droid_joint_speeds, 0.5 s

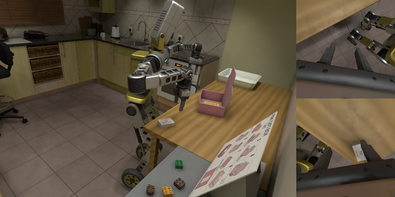R joints 111 86 -104 137 102 -91 21, 272 -285 107, -6 10 -99, 51 -86 -11, 74. L joints 91 81 -75 134 110 -89 -5, 297 244 150, 0 -26 -97, -87 -48 13, 50. Torso joints 391. Base. Camera 352 -1273 611, -24 87 -44, 95 29 7

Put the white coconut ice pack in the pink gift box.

[0.00, 0.72, -0.01, 0.04, -0.13, -0.24, -0.85, 0.33, 0.00, 0.00, 0.00, 0.00, 0.01, -0.01, 0.00, 0.55, -0.002, 0.000, 0.000, 0.000]
